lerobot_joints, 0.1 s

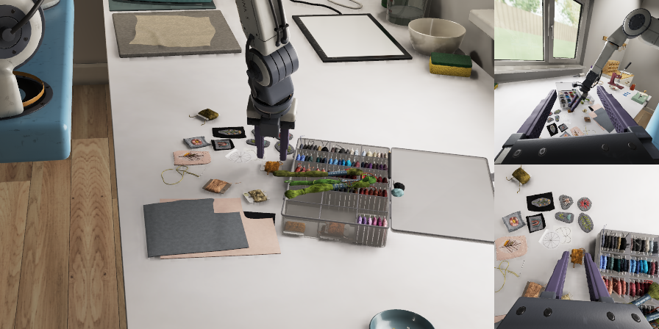R joints -26 62 100 92 18 46, 700 104 37, 14 41 -90, 95 -32 0, 30. L joints 89 39 142 52 86 13, 474 298 324, 77 -63 -7, -61 -76 23, 80. Torso joints 741. Camera 409 -1076 708, 18 85 -50, 98 -18 4
{"right_j1.pos": -26.1, "right_j2.pos": 62.2, "right_j3.pos": 99.7, "right_j4.pos": 91.5, "right_j5.pos": 17.8, "right_j6.pos": 46.1, "right_grip.pos": 37, "left_j1.pos": 88.5, "left_j2.pos": 39.2, "left_j3.pos": 141.5, "left_j4.pos": 52.0, "left_j5.pos": 85.5, "left_j6.pos": 12.9, "left_grip.pos": 100, "t1.pos": 741.2}

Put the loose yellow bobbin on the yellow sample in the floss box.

{"right_j1.pos": -26.1, "right_j2.pos": 62.4, "right_j3.pos": 99.7, "right_j4.pos": 92.0, "right_j5.pos": 17.9, "right_j6.pos": 45.6, "right_grip.pos": 37, "left_j1.pos": 88.5, "left_j2.pos": 39.3, "left_j3.pos": 141.5, "left_j4.pos": 52.0, "left_j5.pos": 85.5, "left_j6.pos": 12.9, "left_grip.pos": 100, "t1.pos": 741.2}
